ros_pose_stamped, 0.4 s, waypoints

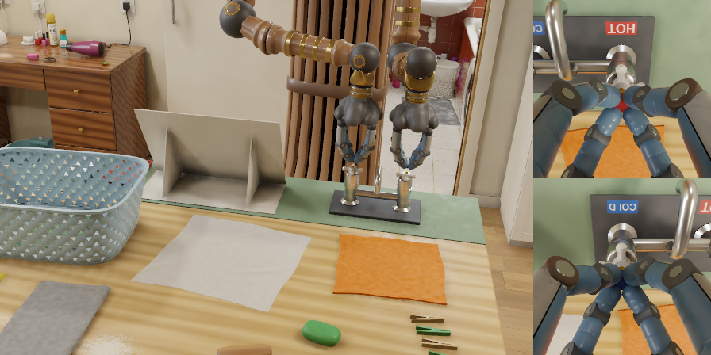R 520 192 162, -1 -1 -100, 63 78 -1, 10, tips 0 -15 177, 15 0 178, 0 14 178, -15 0 178. L 504 341 161, 0 0 -100, -78 62 0, 10, tips 0 16 178, 15 0 178, 0 -14 178, -14 0 178. Base. Camera 2168 461 899, -85 -27 -44, -32 95 2
right_pose: {position: {x: 0.5203, y: 0.1923, z: 0.1617}, orientation: {x: -0.332, y: -0.943, z: 0.007, w: 0.001}}
right_gripper: {position: 0.0102}
right_thumb: {thumb_x: 0.0000, thumb_y: -0.0154, thumb_z: 0.1775}
right_index: {index_x: 0.0149, index_y: 0.0003, index_z: 0.1780}
right_middle: {middle_x: -0.0003, middle_y: 0.0144, middle_z: 0.1779}
right_ring: {ring_x: -0.0149, ring_y: 0.0002, ring_z: 0.1779}
left_pose: {position: {x: 0.5044, y: 0.3409, z: 0.1614}, orientation: {x: -0.433, y: 0.901, z: 0.002, w: 0.002}}
left_gripper: {position: 0.0101}
left_thumb: {thumb_x: 0.0000, thumb_y: 0.0155, thumb_z: 0.1777}
left_index: {index_x: 0.0154, index_y: 0.0000, index_z: 0.1779}
left_middle: {middle_x: -0.0004, middle_y: -0.0142, middle_z: 0.1779}
left_ring: {ring_x: -0.0144, ring_y: 0.0003, ring_z: 0.1782}
base: {forward: 0.0000, left: 0.0000, turn_left: 0.000}

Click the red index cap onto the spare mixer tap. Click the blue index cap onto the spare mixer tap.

right_pose: {position: {x: 0.5207, y: 0.1918, z: 0.1578}, orientation: {x: -0.331, y: -0.943, z: 0.003, w: 0.000}}
right_gripper: {position: 0.0000}
right_thumb: {thumb_x: 0.0000, thumb_y: 0.0000, thumb_z: 0.1682}
right_index: {index_x: -0.0095, index_y: 0.0003, index_z: 0.1624}
right_middle: {middle_x: -0.0002, middle_y: -0.0100, middle_z: 0.1624}
right_ring: {ring_x: 0.0086, ring_y: 0.0002, ring_z: 0.1624}
left_pose: {position: {x: 0.5046, y: 0.3399, z: 0.1574}, orientation: {x: -0.433, y: 0.901, z: -0.001, w: 0.000}}
left_gripper: {position: 0.0000}
left_thumb: {thumb_x: 0.0000, thumb_y: -0.0005, thumb_z: 0.1675}
left_index: {index_x: -0.0087, index_y: 0.0000, index_z: 0.1616}
left_middle: {middle_x: -0.0002, middle_y: 0.0099, middle_z: 0.1617}
left_ring: {ring_x: 0.0109, ring_y: 0.0001, ring_z: 0.1618}
base: {forward: 0.0000, left: 0.0003, turn_left: 0.000}
